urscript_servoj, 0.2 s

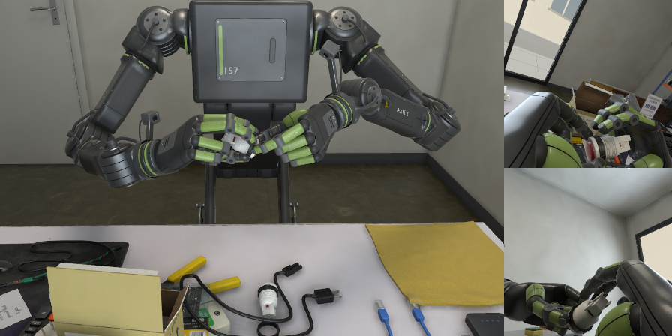R joints 32 30 -33 94 -37 37 123, 495 -20 238, 0 98 -22, 52 19 83, 42, tips 15 18 124, 24 76 125, 6 75 125, -10 40 65, -22 40 59. L joints 43 39 -45 119 46 -38 87, 493 2 239, 6 -93 -37, -99 -2 -11, 13, tips 17 -28 124, 15 -68 125, 6 -45 63, -10 -43 55, -22 -42 51. Torso joints 355. Camera 1144 -31 499, -91 3 -42, 3 100 1
servoj([0.5528, 0.5270, -0.5716, 1.6456, -0.6400, 0.6529, 2.1471]) # right
rq_move(143) # right
set_thumb([0.015, 0.018, 0.124]) # right
set_index([0.024, 0.076, 0.125]) # right
set_middle([0.006, 0.075, 0.125]) # right
set_ring([-0.010, 0.040, 0.065]) # right
set_little([-0.022, 0.040, 0.059]) # right
servoj([0.7444, 0.6876, -0.7821, 2.0732, 0.7949, -0.6715, 1.5212]) # left
rq_move(219) # left
set_thumb([0.017, -0.028, 0.124]) # left
set_index([0.015, -0.068, 0.125]) # left
set_middle([0.006, -0.045, 0.063]) # left
set_ring([-0.010, -0.043, 0.055]) # left
set_little([-0.022, -0.042, 0.051]) # left
set_torso([0.355])

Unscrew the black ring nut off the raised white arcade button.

servoj([0.5514, 0.5287, -0.5713, 1.6486, -0.6393, 0.6517, 2.1477]) # right
rq_move(142) # right
set_ring([-0.010, 0.040, 0.066]) # right
servoj([0.7441, 0.6872, -0.7814, 2.0727, 0.7968, -0.6726, 1.5227]) # left
rq_move(254) # left
set_thumb([0.017, -0.036, 0.122]) # left
set_index([0.016, -0.059, 0.123]) # left
set_middle([0.006, -0.045, 0.062]) # left
set_ring([-0.010, -0.043, 0.056]) # left
